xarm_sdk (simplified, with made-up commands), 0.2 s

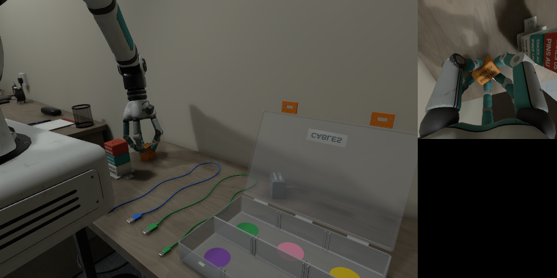R 560 293 804, -11 -17 -98, -23 96 -15, 34, tips 0 -29 147, 32 -10 146, 13 18 146, -14 20 147, -33 -10 146. Base. Camera 14 -338 1120, 77 54 -35, 56 -83 -4
arm.set_servo_cartesian([560.3, 292.7, 803.9, -171.5, -8.3, -168.0])
arm.set_gripper_position(183)
arm.move_thumb(0.0, -28.8, 146.6)
arm.move_index(32.0, -10.0, 145.9)
arm.move_middle(13.3, 18.0, 145.7)
arm.move_ring(-13.7, 19.6, 146.5)
arm.move_little(-32.7, -9.7, 146.2)
base.move(0.0, 0.0, 0.0)

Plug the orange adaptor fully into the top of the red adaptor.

arm.set_servo_cartesian([560.6, 292.7, 820.7, -171.8, -8.8, -168.5])
arm.set_gripper_position(304)
arm.move_thumb(0.0, -37.8, 146.6)
arm.move_index(42.0, -14.0, 145.9)
arm.move_middle(22.3, 30.0, 145.7)
arm.move_ring(-22.7, 30.6, 146.5)
arm.move_little(-41.7, -13.7, 146.2)
